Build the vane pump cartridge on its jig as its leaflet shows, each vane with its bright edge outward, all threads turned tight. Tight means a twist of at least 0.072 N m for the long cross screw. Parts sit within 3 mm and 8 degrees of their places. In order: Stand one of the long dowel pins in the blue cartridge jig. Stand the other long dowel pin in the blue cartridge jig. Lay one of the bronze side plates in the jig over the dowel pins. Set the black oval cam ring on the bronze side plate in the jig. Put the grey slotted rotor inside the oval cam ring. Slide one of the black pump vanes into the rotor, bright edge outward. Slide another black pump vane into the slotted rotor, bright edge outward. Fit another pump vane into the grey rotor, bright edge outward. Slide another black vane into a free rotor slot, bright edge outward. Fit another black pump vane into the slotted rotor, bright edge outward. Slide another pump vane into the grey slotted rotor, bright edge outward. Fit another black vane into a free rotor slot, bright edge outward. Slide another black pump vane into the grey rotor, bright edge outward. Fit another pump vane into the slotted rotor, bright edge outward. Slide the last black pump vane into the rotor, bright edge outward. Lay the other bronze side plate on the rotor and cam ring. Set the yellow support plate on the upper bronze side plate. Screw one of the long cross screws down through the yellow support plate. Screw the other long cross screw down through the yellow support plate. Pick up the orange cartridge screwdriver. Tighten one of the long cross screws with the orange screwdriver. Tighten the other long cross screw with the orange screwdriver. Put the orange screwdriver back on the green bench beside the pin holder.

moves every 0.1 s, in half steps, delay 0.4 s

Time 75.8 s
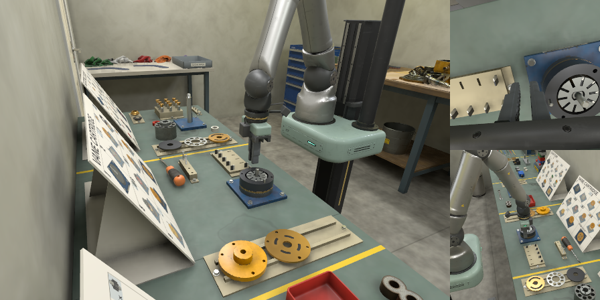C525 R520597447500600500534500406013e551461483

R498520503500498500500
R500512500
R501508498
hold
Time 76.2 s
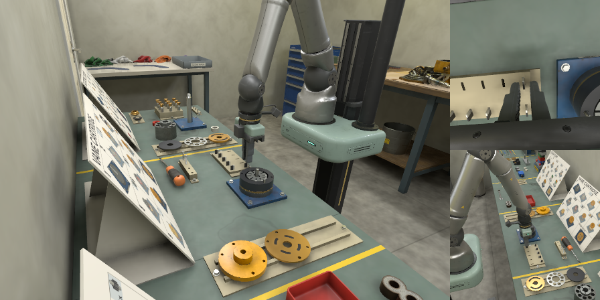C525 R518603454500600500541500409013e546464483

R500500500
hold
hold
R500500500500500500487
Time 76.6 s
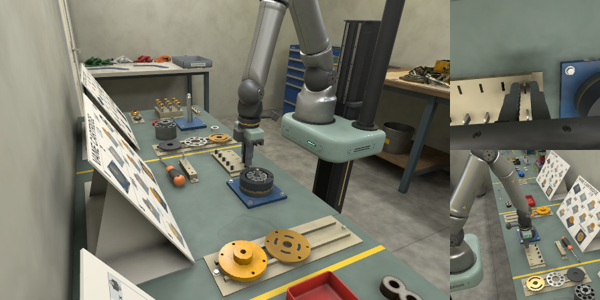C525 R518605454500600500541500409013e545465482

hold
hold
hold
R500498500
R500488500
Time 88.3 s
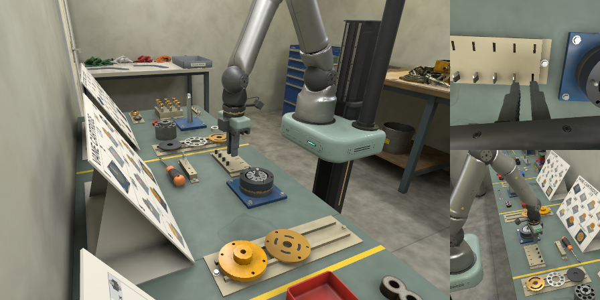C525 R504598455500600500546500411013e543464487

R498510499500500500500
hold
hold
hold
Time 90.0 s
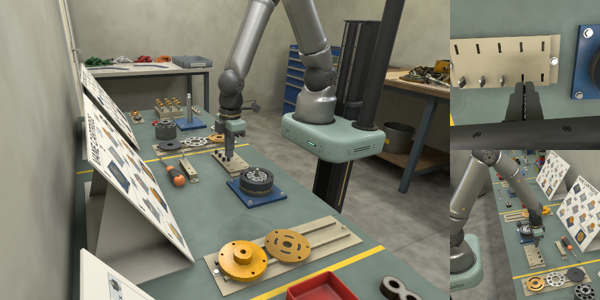C525 R504596454500600500552500415002e545462489

R537492440500404500500
R535500444500410500500
R530500450500420500500
R524506461500436500500
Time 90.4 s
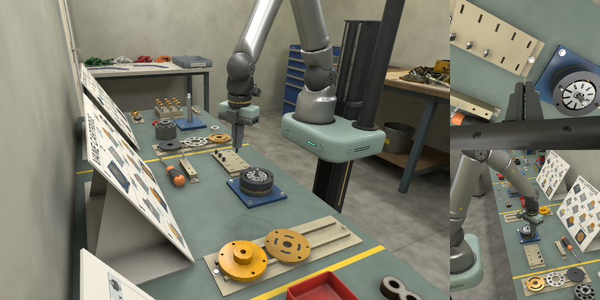C525 R511585443500600500592500462002e548460491

R518518473500456500500
R509528484498474499500
R504530495
R500526500
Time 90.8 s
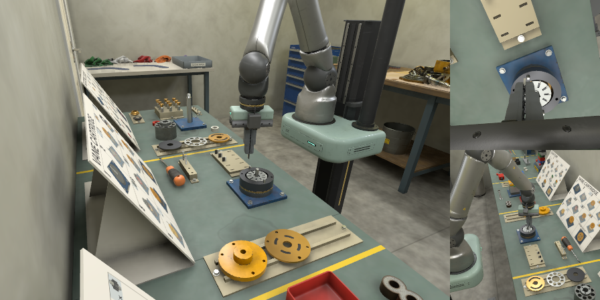C525 R518585431500600500596500527002e545463488

R500516500
R501508498
hold
hold
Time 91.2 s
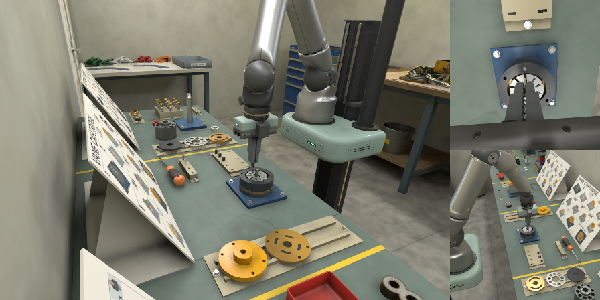C525 R520591428500600500591500542002e541466485

hold
R499502502
R499504502
R499508502
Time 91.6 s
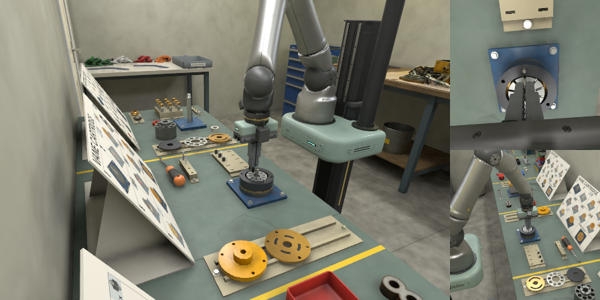C525 R520593428500600500591500542002e541466484

R500512500502498501500
R500508500
R500502500500500500500
hold
hold
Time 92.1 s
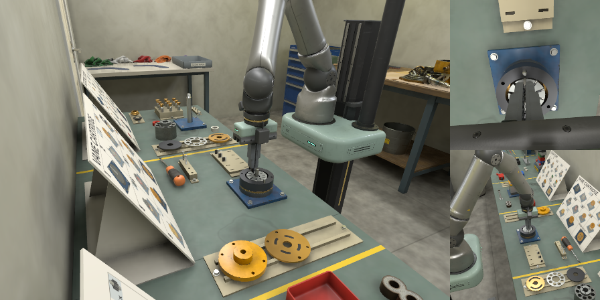C525 R520594428500600500591500542002e540467483

R500506500
R500514500
R500514500
R501510498
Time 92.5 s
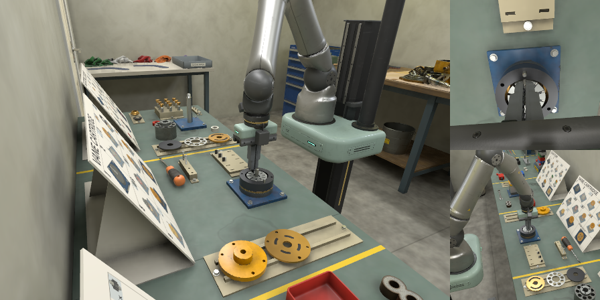C525 R520595428500600500591500542002e540467483

hold
R500502500500500500511
R499500502
hold
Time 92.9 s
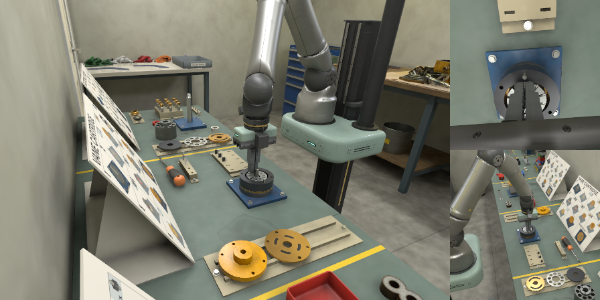C525 R520597428500600500591500543002e539468482

hold
hold
hold
R500488500
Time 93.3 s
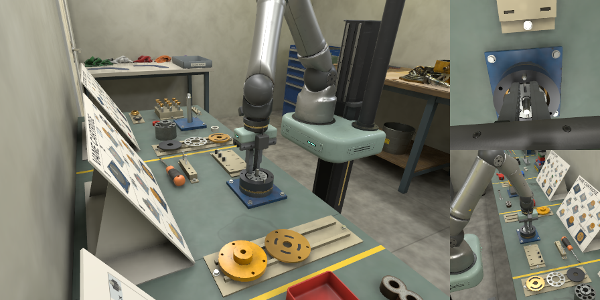C525 R520598428500600500591500543013e539468482

R499474502500502500500
R494472511500514500500
R486476522500532500500
R475486541500552500500
R468496556500570500500
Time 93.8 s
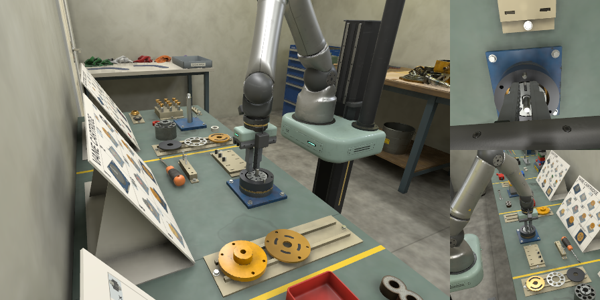C525 R520595428500600500591500542013e540467483

R461500566500586500500
R457500571500594500500
R457500575500596500500
R456502572500594500500
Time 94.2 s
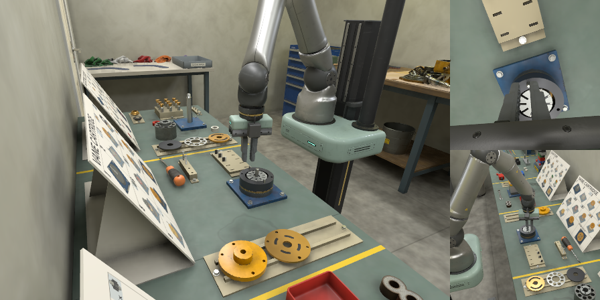C525 R515591437500600500600500505013e543463488

R463512567500586500500
R467524558500574500500
R475540541501554498500
R484550525503534500500
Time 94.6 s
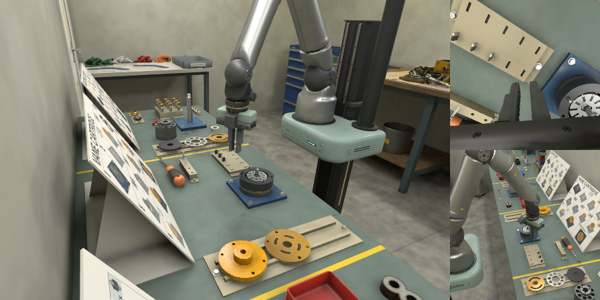C525 R505592453500600500577500436013e545461492

R493546512502516501500
R499534504
R499520502
R500510500
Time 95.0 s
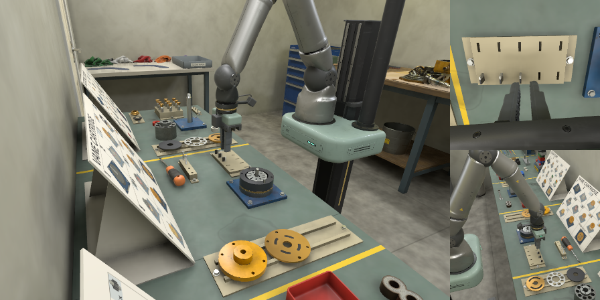C525 R500601463500600500542500409013e540465490

R501504498
hold
hold
hold
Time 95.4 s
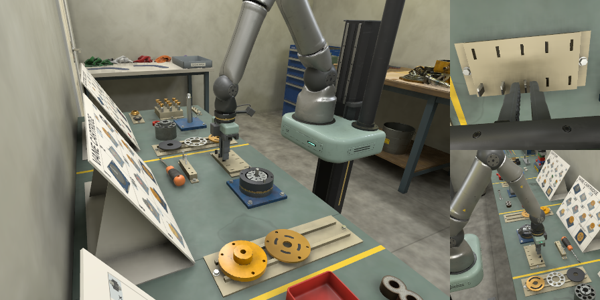C525 R500605464500600500541500409013e537467488

R500500500500500500487
hold
hold
hold
R500492500
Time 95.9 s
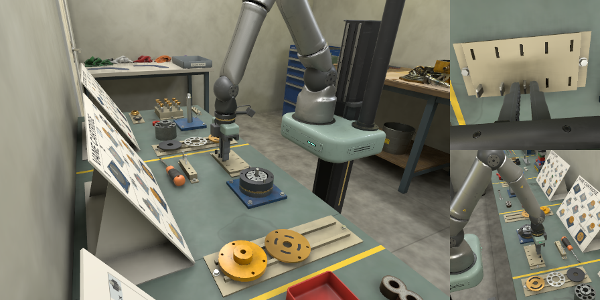C525 R500605463500600500541500409012e537467488

R500480500
R502464497500492500500
R506448489500480500500
R510438477500462500500
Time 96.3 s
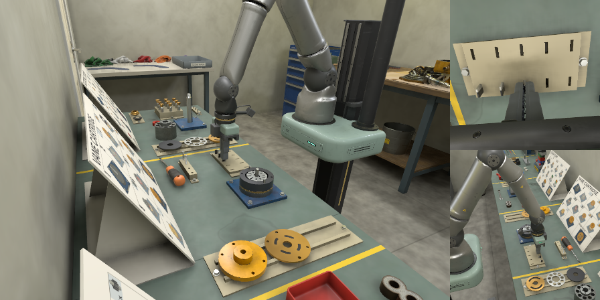C525 R500605463500600500541500409002e537467488

R516438465500442500500
R521448456500426500500
R525464449500416500500
R525480446501410498500
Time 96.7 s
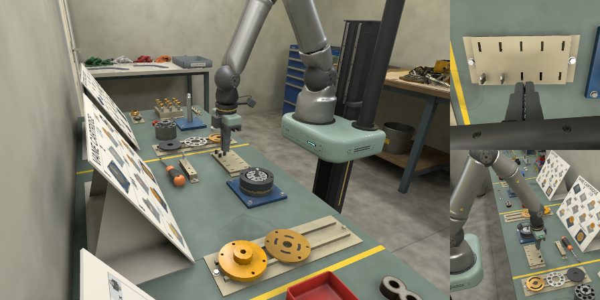C525 R501594461500600500556500417002e544462492

R525492446501408498500
R525498446498408499500
R527502448498408499500
R527502448500410500500
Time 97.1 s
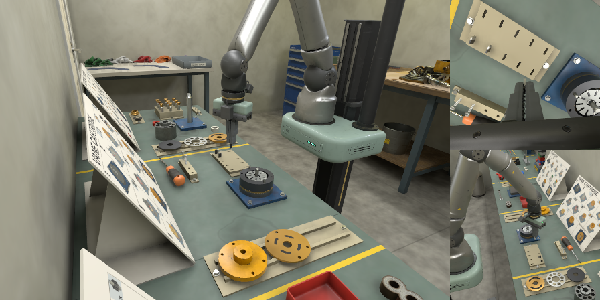C525 R506585450500600501594500466002e548459494

R526500445500410500500
R525506449498414499500
R522518454497424500500e465524486
R518526463499440502500
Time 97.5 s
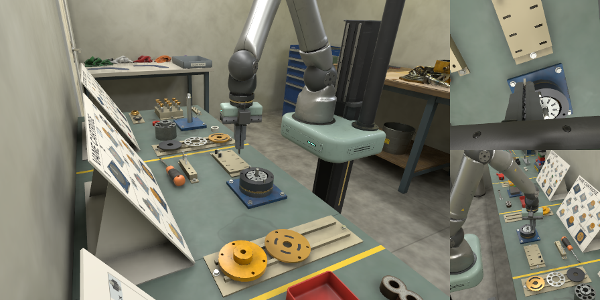C525 R512585438500600501593500536002e544462492

R511530476500458500500
R507526488500476500500
R504516495
R503506500
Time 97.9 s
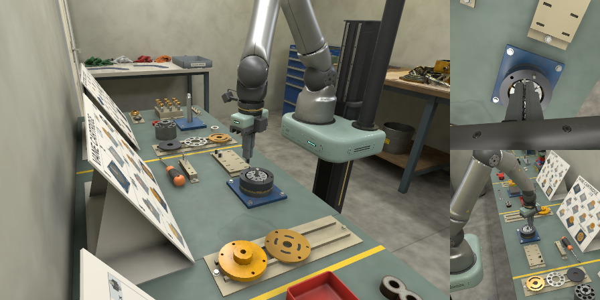C525 R516588428500600500558500581002e538466489

R500502500500500500500
R499502502
hold
hold
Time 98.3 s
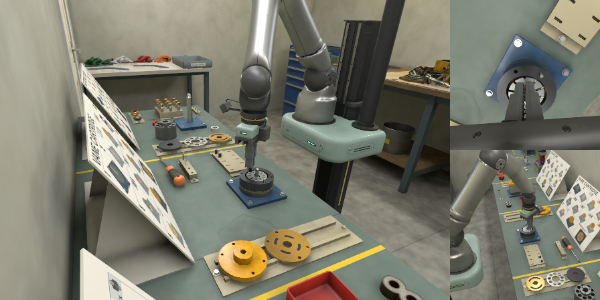C525 R517592426500600500549500587002e535469486

R500502500
R500504500
R500510500
R500512500
hold
R500502500
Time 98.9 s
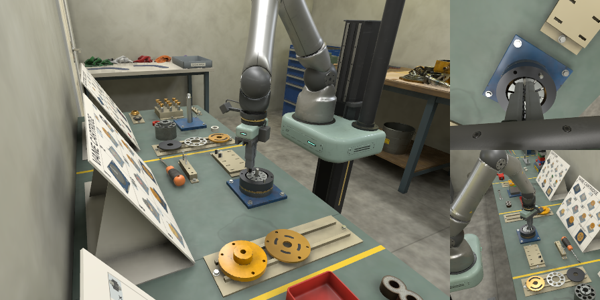C525 R517593426500600500549500587002e535469486

hold
hold
R500506500
R500514500
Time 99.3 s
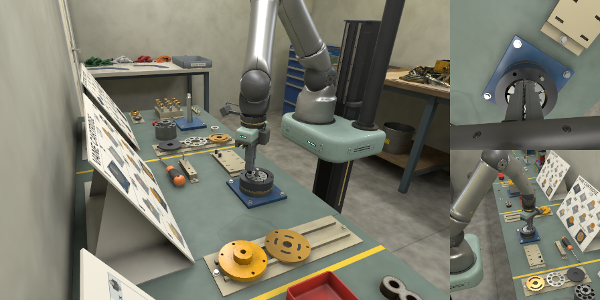C525 R517595426500600500549500587002e534470485

R500514500
R500508500
R500504500
R500504500500500500511
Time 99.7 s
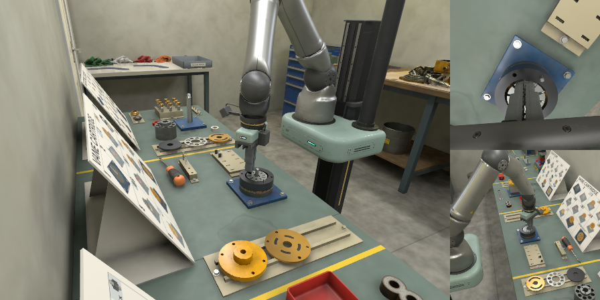C525 R517596426500600500549500587002e533471485

hold
hold
hold
hold
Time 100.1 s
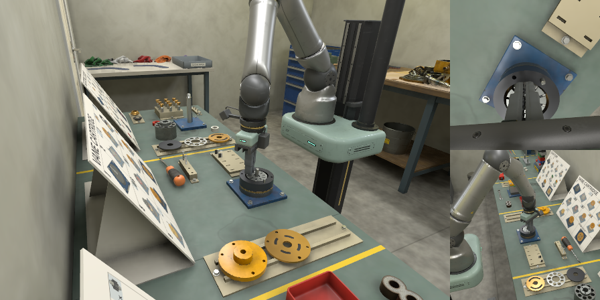C525 R517598426500600500549500587013e533471484

hold
hold
R500492500
R500484500
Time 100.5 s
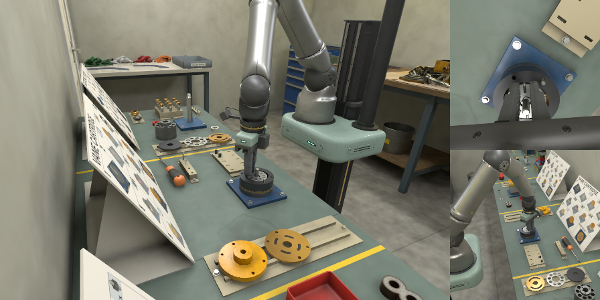C525 R517598426500600500549500587013e533471484

R500482500
R500486500500502500500
R496492509500514500500
R490498520500528500500
R482500534500548500500
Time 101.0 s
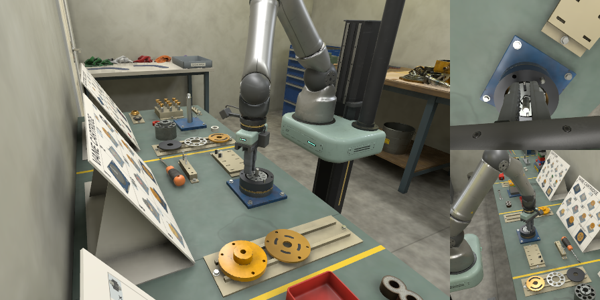C525 R517595426500600500549500587013e534470485

R477500548500568500500
R473500557500582500500
R471500563500588500500
R469500564500590500500
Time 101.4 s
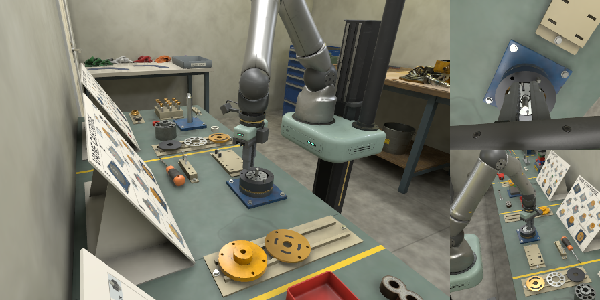C525 R516594429500600500562500578013e536468487

R468500563500590500500
R468500563500590500500
R469498564500592500500
R469500564500592500500
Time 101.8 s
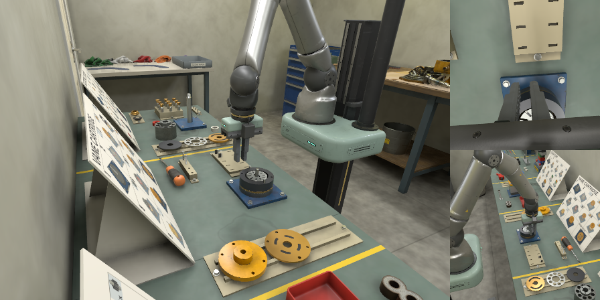C525 R509594444500600500599500517013e540464491

R469502562500588500500
R473510557501580498500
R479520549501570498500
R482532534500550500500
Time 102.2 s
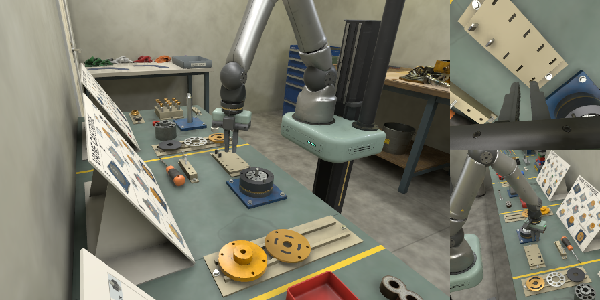C525 R503594457500600500590500456013e543462494

R489540522500532500500
R493538512502516501500
R498528503
R502516501500500500500
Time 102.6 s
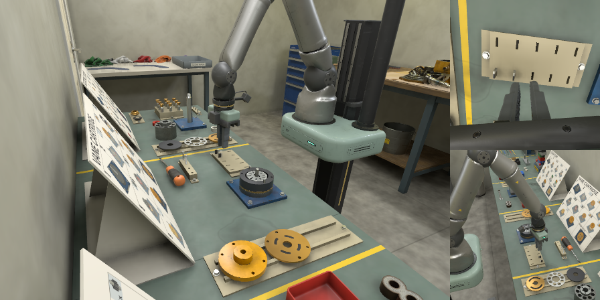C525 R497597469500600500550500414013e540464494

R501510498
hold
hold
hold
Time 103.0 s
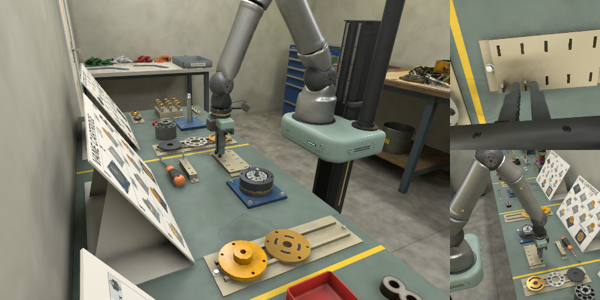C525 R496604471500600500541500409013e535467491

R500500500500500500487
hold
hold
hold
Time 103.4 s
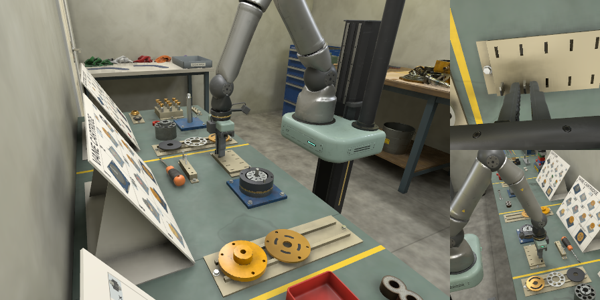C525 R496605471500600500541500409013e535467491

R500498500
R500486500
R501474498500496500500
R504458491500484500500
R509446482500468500500
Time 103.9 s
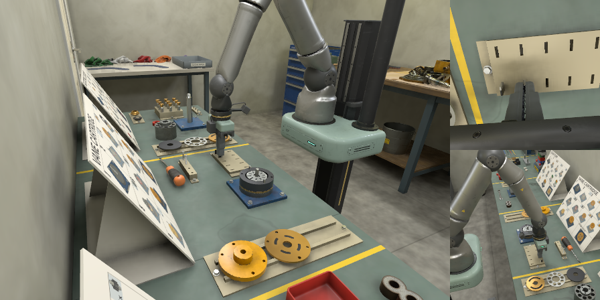C525 R496605471500600500541500409002e535467491

R514454468500446500500
R518472459500426500500
R521488448500412500500
R526496442500404500500
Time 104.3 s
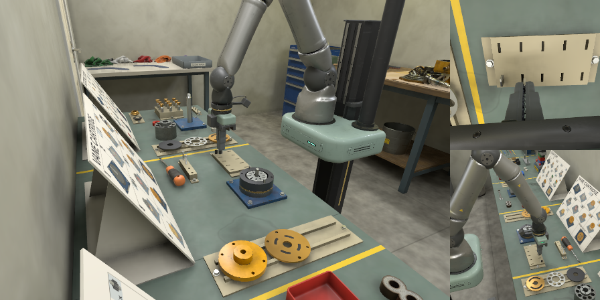C525 R497596468500600500553500415002e541463494

R525500439500400500500
R526500442500400500500
R526500442498398499500
R525500439498398499500
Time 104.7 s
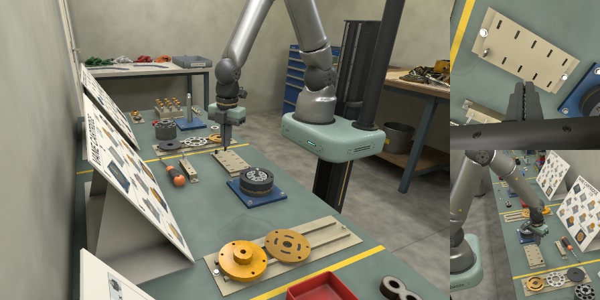C525 R502592457500600500594500465002e543462495

R527500440500400500500
R527500440500400500500
R526500442500400500500
R526502442498402499500
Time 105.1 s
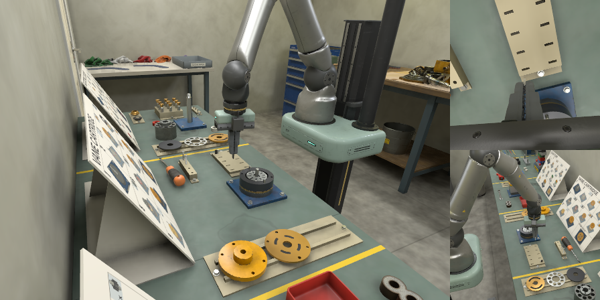C525 R507592444500600500591500542002e539464493

R525500446498410499500
R519500454499422502500
R514500468499444502500
R508500479500464500500
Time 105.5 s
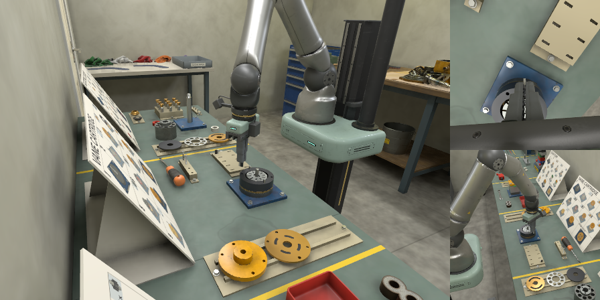C525 R513592431500600500535500594002e533469490

R504500491500482500500
R501502498
hold
hold
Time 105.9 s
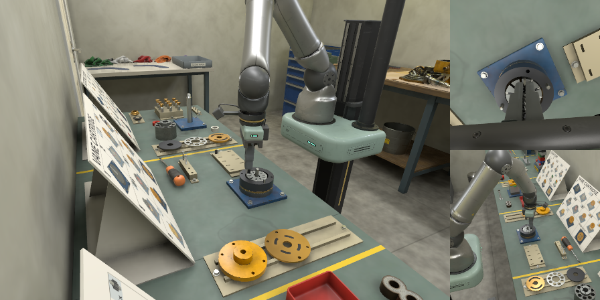C525 R516592423500600500490500600002e529472488

R500504500
R500506500
R500510500
R500512500
hold
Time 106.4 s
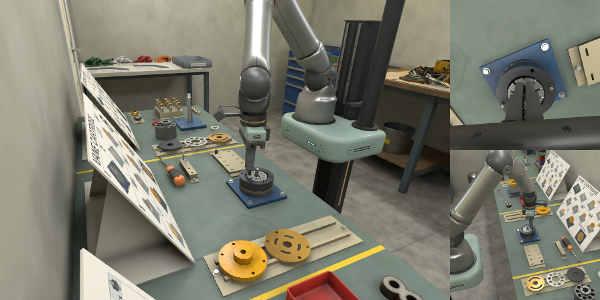C525 R517592422500600500488500599002e529473488

hold
hold
R500508500
R500514500
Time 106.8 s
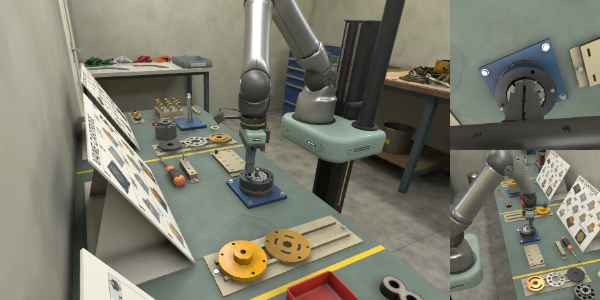C525 R517595422500600500488500599002e528474487

R500514500
R500510500
hold
R500502500500498500511
